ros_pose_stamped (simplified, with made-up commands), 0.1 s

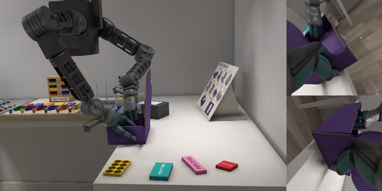R 339 -429 27, 75 -10 -65, 4 99 -11, 4, tips 12 37 123, 21 56 124, 5 56 124, -12 56 121. L 290 -204 19, 11 8 -99, -8 99 7, 3, tips 15 -31 124, 21 -49 124, 5 -50 124, -13 -51 122. Base. Camera 565 -1689 422, -14 98 -17, 99 13 -5
right_pose: {position: {x: 0.3391, y: -0.4294, z: 0.0265}, orientation: {x: -0.006, y: 0.908, z: -0.060, w: 0.414}}
right_gripper: {position: 0.0038}
right_thumb: {thumb_x: 0.0117, thumb_y: 0.0373, thumb_z: 0.1226}
right_index: {index_x: 0.0211, index_y: 0.0561, index_z: 0.1235}
right_middle: {middle_x: 0.0047, middle_y: 0.0562, middle_z: 0.1238}
right_ring: {ring_x: -0.0123, ring_y: 0.0557, ring_z: 0.1209}
left_pose: {position: {x: 0.2905, y: -0.2039, z: 0.0194}, orientation: {x: -0.038, y: 0.997, z: 0.036, w: 0.056}}
left_gripper: {position: 0.0034}
left_thumb: {thumb_x: 0.0153, thumb_y: -0.0312, thumb_z: 0.1238}
left_index: {index_x: 0.0211, index_y: -0.0489, index_z: 0.1242}
left_middle: {middle_x: 0.0048, middle_y: -0.0503, middle_z: 0.1238}
left_ring: {ring_x: -0.0128, ring_y: -0.0505, ring_z: 0.1219}
base: {forward: 0.0000, left: 0.0000, turn_left: 0.000}

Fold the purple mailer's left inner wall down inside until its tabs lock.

right_pose: {position: {x: 0.3370, y: -0.4288, z: 0.0162}, orientation: {x: -0.007, y: 0.906, z: -0.060, w: 0.419}}
right_gripper: {position: 0.0000}
right_thumb: {thumb_x: 0.0196, thumb_y: 0.0668, thumb_z: 0.1086}
right_index: {index_x: 0.0202, index_y: 0.0424, index_z: 0.1177}
right_middle: {middle_x: 0.0048, middle_y: 0.0500, middle_z: 0.1208}
right_ring: {ring_x: -0.0119, ring_y: 0.0527, ring_z: 0.1198}
left_pose: {position: {x: 0.2898, y: -0.2017, z: 0.0204}, orientation: {x: -0.038, y: 0.997, z: 0.021, w: 0.057}}
left_gripper: {position: 0.0000}
left_thumb: {thumb_x: 0.0202, thumb_y: -0.0709, thumb_z: 0.1040}
left_index: {index_x: 0.0191, index_y: -0.0285, index_z: 0.1135}
left_middle: {middle_x: 0.0050, middle_y: -0.0418, middle_z: 0.1191}
left_ring: {ring_x: -0.0115, ring_y: -0.0435, ring_z: 0.1183}
base: {forward: -0.0001, left: 0.0000, turn_left: 0.000}
